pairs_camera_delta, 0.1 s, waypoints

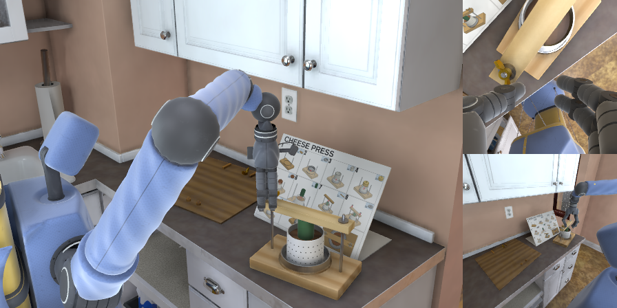R 97 122 1463, 4 92 39, -3 39 -92, 42, tips 0 -32 176, 15 32 178, -15 33 178. Base. Camera 1826, -3 -92 -39

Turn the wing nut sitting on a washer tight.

position x=-10 y=-11 z=+28 rotation rx=-0.1 ry=+2.1 rz=+1.2 grip=+1 thumb thumb_x=+0 thumb_y=-1 thumb_z=+0 index index_x=+0 index_y=+0 index_z=+0 middle middle_x=+0 middle_y=+0 middle_z=+0 | base forward=-1 left=+1 turn_left=+0.0
